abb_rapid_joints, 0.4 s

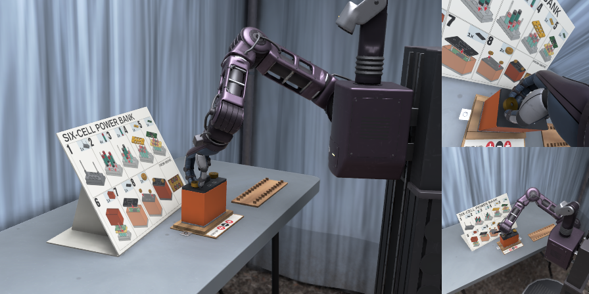R joints 121 -6 -125 99 96 -80 144, 458 42 123, 0 0 -100, 66 -76 0, 18, tips 12 25 104, 20 56 105, 5 55 104, -8 34 49, -18 33 44. Torso joints 575. Base. Camera 356 1251 505, 4 -97 -23, -100 -4 3
MoveAbsJ [121.3,-6.2,-125.0,99.4,96.1,-80.4,144.3], vmax, fine, tool0;
g_MoveTo 17.9;
Set_thumb [12.2,25.1,104.0];
Set_index [19.8,56.3,104.9];
Set_middle [5.1,54.9,104.4];
Set_ring [-7.8,33.7,49.3];
Set_little [-17.5,32.6,44.4];
Set_torso [575.0];
Set_base [0.0,0.0,0.0];

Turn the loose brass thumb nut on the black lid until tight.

MoveAbsJ [123.9,-14.0,-132.3,88.4,114.6,-80.9,150.7], vmax, fine, tool0;
g_MoveTo 17.0;
Set_thumb [12.3,24.2,104.0];
Set_index [19.8,57.5,104.9];
Set_middle [5.1,56.0,104.5];
Set_ring [-7.8,33.7,49.9];
Set_little [-17.6,32.8,44.9];
Set_base [0.1,0.0,0.0];
